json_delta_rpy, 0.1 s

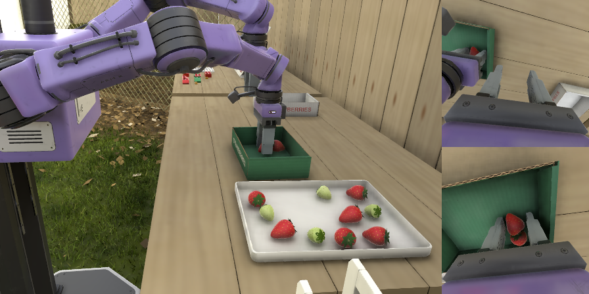R 579 -24 18, 0 0 -100, 0 100 0, 42. L 562 99 142, 0 0 -100, 0 100 0, 50. Camera 340 -865 364, 13 92 -38, 99 -13 3

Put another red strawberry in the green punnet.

{"right": {"position": {"x": 0.1, "y": 0.1, "z": 6.6}}}
